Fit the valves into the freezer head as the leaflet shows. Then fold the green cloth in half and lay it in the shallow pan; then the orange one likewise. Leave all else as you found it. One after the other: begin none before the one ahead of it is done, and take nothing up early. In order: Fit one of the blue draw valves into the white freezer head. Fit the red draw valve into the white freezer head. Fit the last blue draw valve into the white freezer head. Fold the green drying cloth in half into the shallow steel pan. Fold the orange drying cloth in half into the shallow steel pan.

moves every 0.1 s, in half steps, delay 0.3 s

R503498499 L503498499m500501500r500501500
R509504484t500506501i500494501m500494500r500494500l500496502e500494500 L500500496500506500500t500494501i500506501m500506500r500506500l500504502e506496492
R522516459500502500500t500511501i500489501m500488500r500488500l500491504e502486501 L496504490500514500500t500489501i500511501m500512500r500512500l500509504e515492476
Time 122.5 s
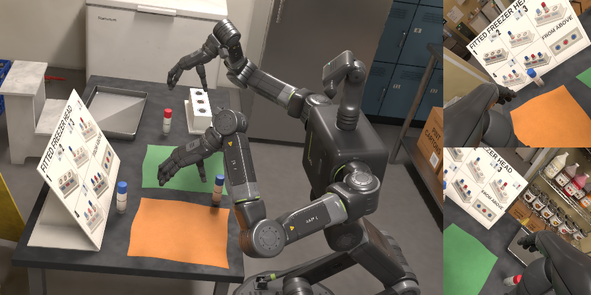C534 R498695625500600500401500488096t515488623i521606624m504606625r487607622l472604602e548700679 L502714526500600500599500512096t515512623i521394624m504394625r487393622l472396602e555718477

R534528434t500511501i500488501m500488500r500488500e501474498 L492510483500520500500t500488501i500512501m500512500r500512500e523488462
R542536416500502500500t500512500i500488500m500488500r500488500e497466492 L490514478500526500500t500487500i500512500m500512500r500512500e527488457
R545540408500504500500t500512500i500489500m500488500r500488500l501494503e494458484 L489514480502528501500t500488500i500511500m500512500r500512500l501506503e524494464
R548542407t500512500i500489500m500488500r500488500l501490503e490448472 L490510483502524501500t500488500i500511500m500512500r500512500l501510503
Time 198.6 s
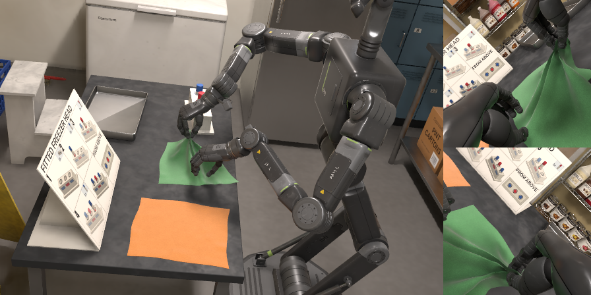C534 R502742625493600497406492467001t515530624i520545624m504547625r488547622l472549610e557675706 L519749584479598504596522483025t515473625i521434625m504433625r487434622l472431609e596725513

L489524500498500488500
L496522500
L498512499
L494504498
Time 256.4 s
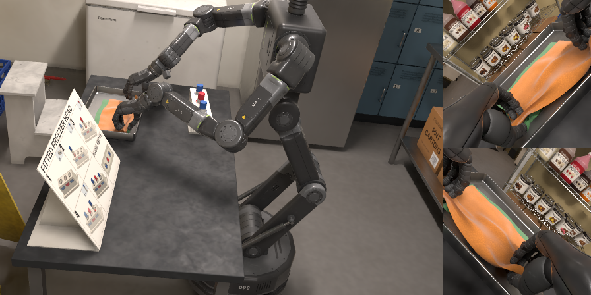C534 R446753695489599498403489477017t515530624i521561625m504563625r487562622l472566610e508685771 L445753645489599503596512474018t515469624i521436626m504436625r487438622l472434610e538717592

R502426501 L502426501
R504418500t500497500i500503500m500503500r500503500l500503500 L504418502t500502500i500498500m500498500r500497500l500498500
R511414500t500491500i500508500m500508500r500508500l500508500 L511412500t500508500i500492500m500492500r500492500l500492500
R520406500t500487500i500512500m500512500r500512500l501510500 L520406500t500513500i500487500m500487500r500489500l501489500
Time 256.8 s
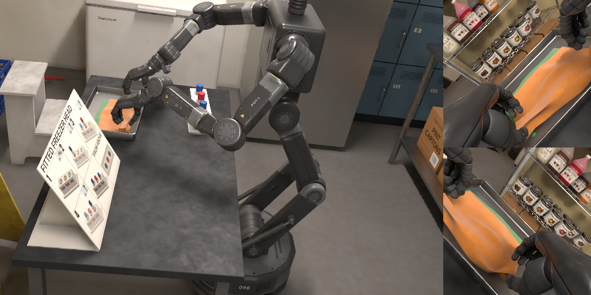C534 R446747695489599497403489477024t515527624i521567625m504567625r487567621l472569609e508683772 L445747645489599503596512474024t515473624i521434626m504434625r487433622l472431609e537716592

R530400500t500490500l501508500 L530400500r500490500l501491500
R538398499l500506500 L535398500l500495500e477466484
R535410500 L535408500
R528428501 L529430499
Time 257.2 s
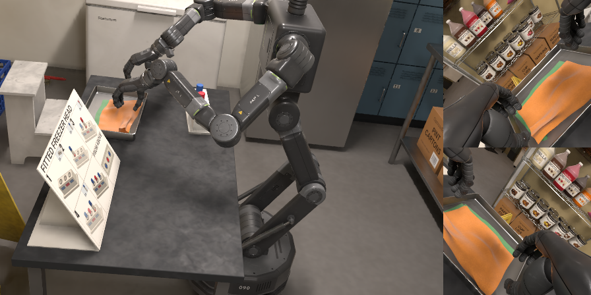C534 R447731695489599497403488478039t515520624i521574625m504574625r487574621l472576609e507674776 L446731645489599503596512474038t515480624i521426626m504426625r487426622l472424609e533711590

R517460501 L517460501l500499500
R507482499 L506482500
hold
R500498500
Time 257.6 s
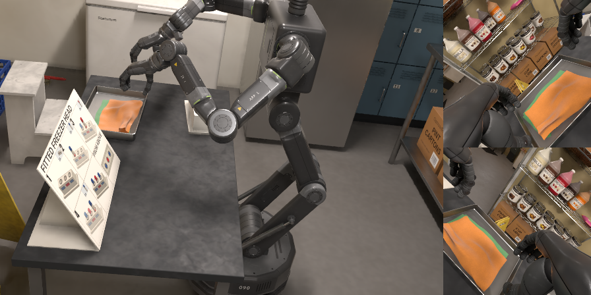C534 R454712695489599497403488477050t515514624i521579625m504579625r487579621l472582609e507666778 L453712645488599503596512474051t515486624i521421626m504420625r487420622l472419609e529706587

hold
hold
hold
hold
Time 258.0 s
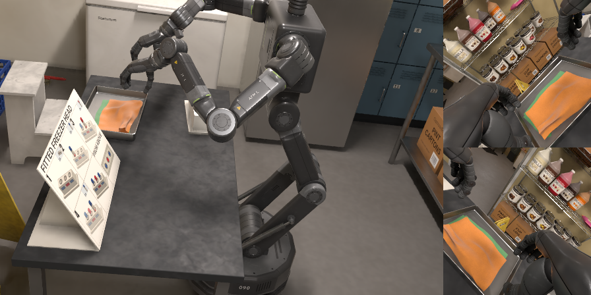C534 R454711695489599497403489477050t515514624i521579625m504579625r487579621l472582609e507664778 L453711645489599503596512474051t515486624i521421626m504420625r487420622l472418609e528705587

hold
hold
hold
hold
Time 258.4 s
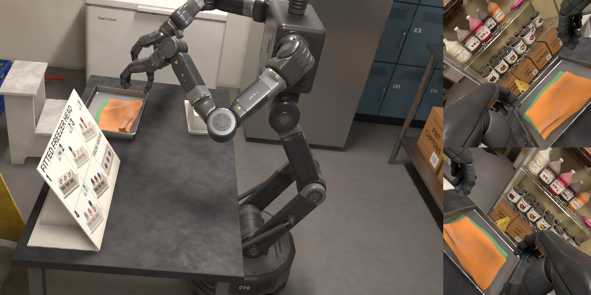C534 R454711695489599497403489477050t515514624i521579625m504579625r487579621l472582609e507664779 L453711645489599503596512474051t515486624i521421626m504420625r487420622l472418609e528705587

hold
hold
hold
hold
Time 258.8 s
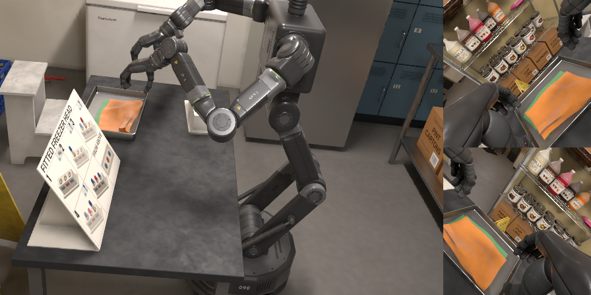C534 R454711695489599497403489477050t515514624i521579625m504579625r487579621l472582609e507664779 L453711645489599503596512474051t515486624i521421626m504420625r487420622l472418609e528705587

done
